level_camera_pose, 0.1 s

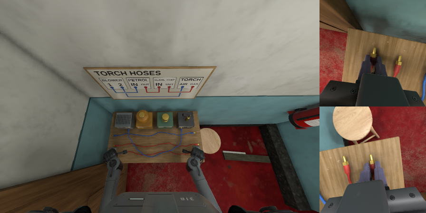R 298 940 -34, 29 96 0, 1 0 -100, 13. L -370 940 -45, -29 96 -1, -2 0 100, 13. Base. Head 0 69. Camera 1757, 0 93 36, 100 0 0
R575735241529596500501500400013 L407735239471596499498500600013 B500500500 E500500

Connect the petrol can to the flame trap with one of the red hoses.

R574733242529596502505501400000 L407733239471596501501499600000
